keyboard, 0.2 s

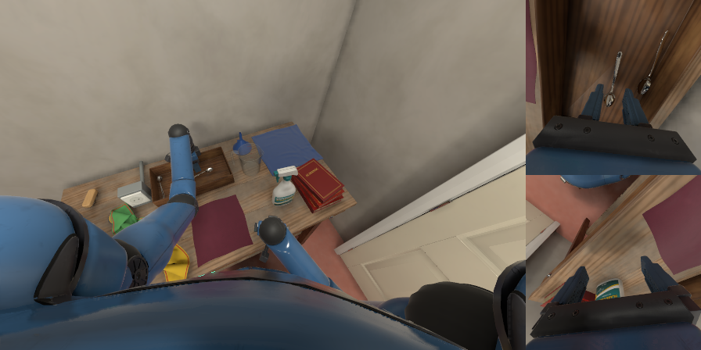R 34 706 213, 3 95 31, -99 0 12, 94. L -339 717 532, 0 100 -1, -51 0 86, 36. Base. Camera 798, 0 83 56, 100 0 0

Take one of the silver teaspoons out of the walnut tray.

R> f3 L> f3
